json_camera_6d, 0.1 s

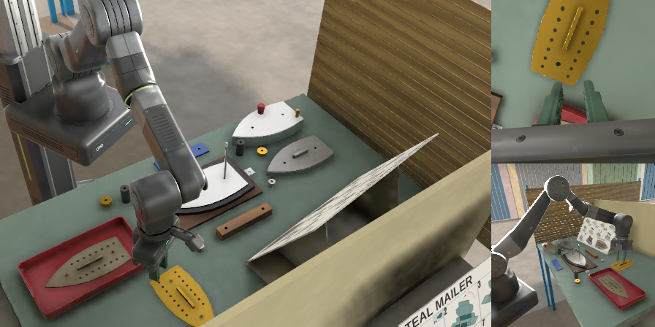R -181 219 1143, -7 71 70, -36 63 -69, 24. Base. Camera 1036, 7 -71 -70
{"arm": {"position": [-0.181, 0.219, 1.143], "rotation": [0.931, 0.300, -0.209, -0.358, 0.632, -0.687], "gripper": 0.024}, "base": [0.000, 0.000, 0.000]}

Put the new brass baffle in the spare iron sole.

{"arm": {"position": [-0.144, 0.234, 1.144], "rotation": [0.787, 0.472, -0.397, -0.612, 0.520, -0.596], "gripper": 0.024}, "base": [0.000, 0.000, 0.000]}
